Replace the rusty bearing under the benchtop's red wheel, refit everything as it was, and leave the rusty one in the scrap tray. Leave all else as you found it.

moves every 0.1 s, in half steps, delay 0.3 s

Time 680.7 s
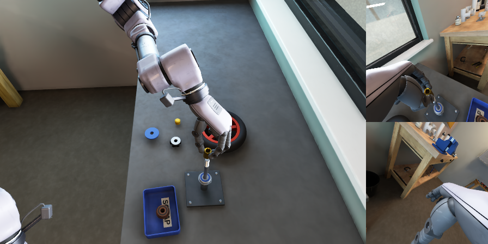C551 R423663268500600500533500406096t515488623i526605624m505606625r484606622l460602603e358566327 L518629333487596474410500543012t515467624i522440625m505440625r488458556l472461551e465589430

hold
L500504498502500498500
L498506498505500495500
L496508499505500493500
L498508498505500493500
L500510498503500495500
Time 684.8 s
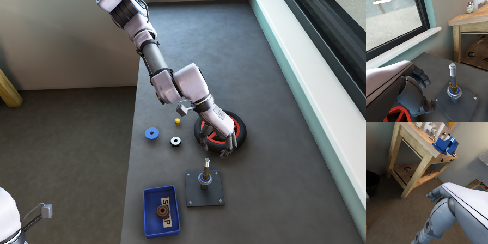C551 R423663269500600500533500406096t515488623i526605624m505606625r484606622l460602603e358566327 L527653354491596473405500532043t515482624i523424625m505424625r489460566l473462559e462589440

L515516564502460500500
L515516566502462500500
L517516564502462500500
L517518566502462500500
L515522564502462500500
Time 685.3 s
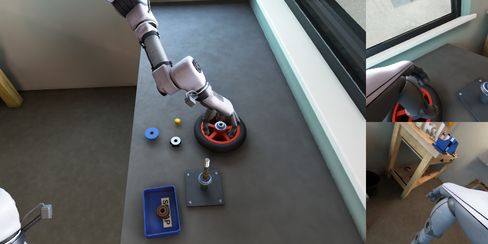C551 R423663268500600500533500406096t515488623i526605624m505606625r484606622l460602603e358566327 L532656370499596472400500502060t515491624i524416625m505415625r489460566l473462559e462586448

L514524556502468500500
L509524539502476500500
L506518521500486500500
L504510510500494500500
hold
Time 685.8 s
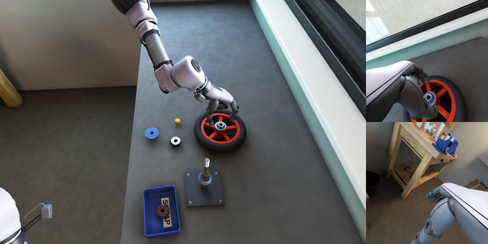C551 R423663268500600500533500406096t515488623i526605624m505606625r484606622l460602603e358566327 L536661386508596475404500471060t515491624i524416625m505415625r489460566l473462559e461585451

hold
hold
L500510500500498500500
L500520498500496500500
L498532498500494500500
L498538498500494500500t500497500i500502500m500502500
